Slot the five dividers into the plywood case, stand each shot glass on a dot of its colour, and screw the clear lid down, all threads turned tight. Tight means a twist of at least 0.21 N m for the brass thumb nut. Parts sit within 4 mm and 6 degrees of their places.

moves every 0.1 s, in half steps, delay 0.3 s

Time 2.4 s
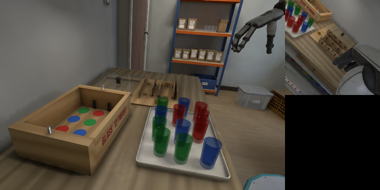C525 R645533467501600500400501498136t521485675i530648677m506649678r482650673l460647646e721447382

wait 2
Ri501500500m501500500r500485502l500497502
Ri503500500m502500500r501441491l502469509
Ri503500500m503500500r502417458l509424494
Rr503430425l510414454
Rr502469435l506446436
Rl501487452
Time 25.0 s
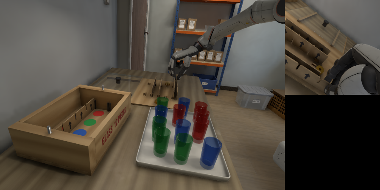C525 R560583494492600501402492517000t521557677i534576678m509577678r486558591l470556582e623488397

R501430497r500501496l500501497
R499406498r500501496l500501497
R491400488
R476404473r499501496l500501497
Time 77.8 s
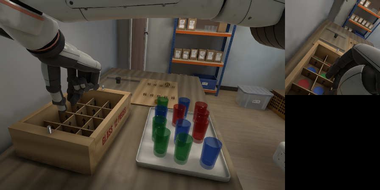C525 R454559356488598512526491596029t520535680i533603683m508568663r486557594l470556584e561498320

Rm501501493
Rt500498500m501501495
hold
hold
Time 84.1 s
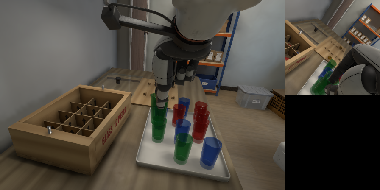C525 R515548347500599517502483599000t521557676i523576678m509562593r486558582l469558574e614452320

R418498565504478505500
R420498564502478506500
R420498564502478506500
R418498565504480505500
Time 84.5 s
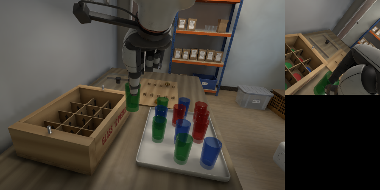C525 R496548361498598518486482597000t521557676i523576678m509564590r486560580l469559572e605455323

R419500562504480505500
R419500562504478505500
R418498565504478505500
R420498564504478505500
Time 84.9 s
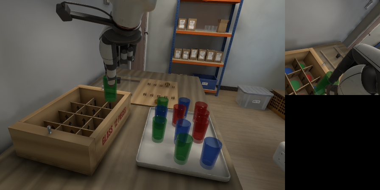C525 R478548375495598518472481594000t521557676i523576678m509564590r486560580l469560572e595461327

R423500561504480505500
R439510548504484505500
R459518531504490505500
R480514514502494506500
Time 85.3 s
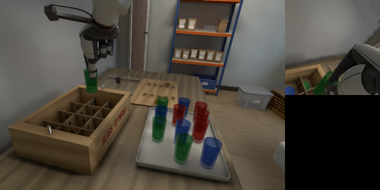C525 R460548389492598519457479588000t521557676i523576678m509564590r486560580l469560572e585469334

R494504502
hold
hold
hold
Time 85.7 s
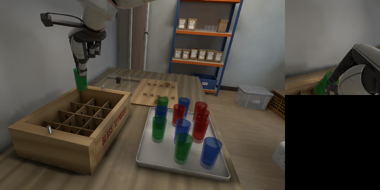C525 R451551396490597520450478584000t521557676i523576678m509564590r486560580l469560572e578475338

hold
hold
R501498497
hold
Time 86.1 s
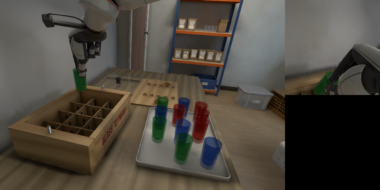C525 R450551396488597520450477584000t521557676i523576678m509564590r486560580l469560572e579475338

hold
hold
R505520502
R506544504499500503500
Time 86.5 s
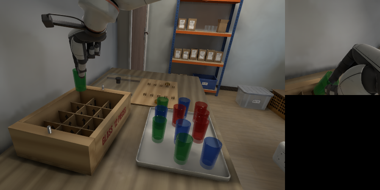C525 R450551396488597520450477584000t521557676i523576678m509564590r486560580l469560572e579475338

R506566504
R503570501
R502566499
R502556499
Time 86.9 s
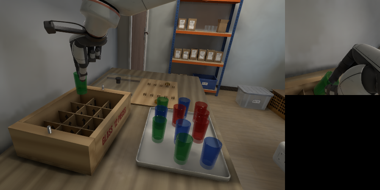C525 R450554396488597520450477584000t521557676i523576678m509564590r486560580l469560572e578476338

R502540499
R502524499
R504512499
hold
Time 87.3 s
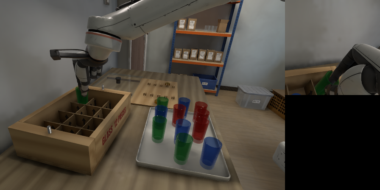C525 R451570397487597519450477584000t521557676i523576678m509564590r486560580l469560572e575479339

hold
hold
Rt502510496i502490496
Rt501503499i501497499
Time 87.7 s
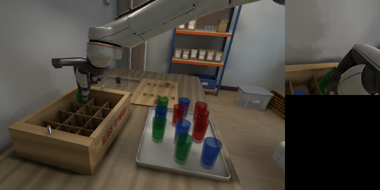C525 R451575396487597519450477584000t521557676i523576678m509564590r486560580l469560572e574480339

Rt500499500i500501500
Rt500499500
Rt500498500i500502500
Rt500498500i500502500
Rt500496500i499504500
Rt500497500
Rm500500503r500499502l500499502
